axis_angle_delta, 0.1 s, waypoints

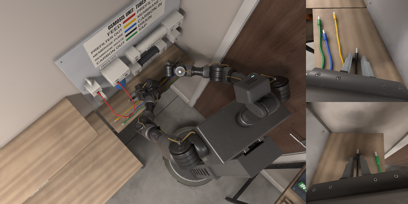R 617 -155 890, 32 -61 -73, -88 -47 0, 19. L 571 253 876, 19 66 -73, 96 -27 0, 26. Base. Camera 84 414 2321, 25 -17 -95, -55 -83 1

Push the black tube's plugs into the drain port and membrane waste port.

right position: 0.5 -1.1 -1.8; rotation: 0.48 0.04 -0.88 0.5
left position: 0.0 0.4 -0.4; rotation: -0.28 -0.46 -0.85 0.4; gripper: 0.0
base: 0.0 0.0 0.0
